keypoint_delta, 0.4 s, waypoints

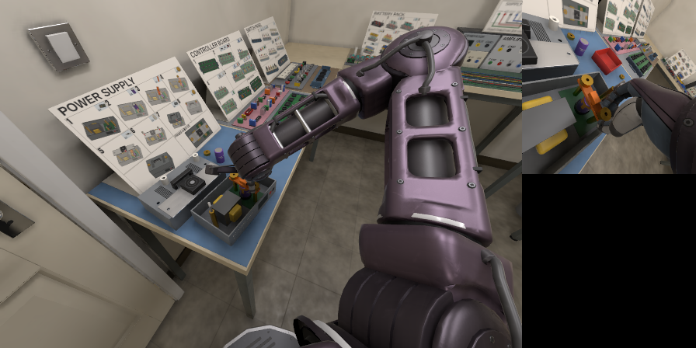R -20 395 346, -1 100 -2, 11 2 99, 26, tips 12 21 104, 20 58 106, 5 59 105, -8 33 56, -18 33 50. Base. Head -31 46. Camera 483, 0 72 70, 100 0 0

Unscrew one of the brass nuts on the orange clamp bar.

R502505501478501517524499487t500499500i500500500m500499500r500500500l500500500 B500500500
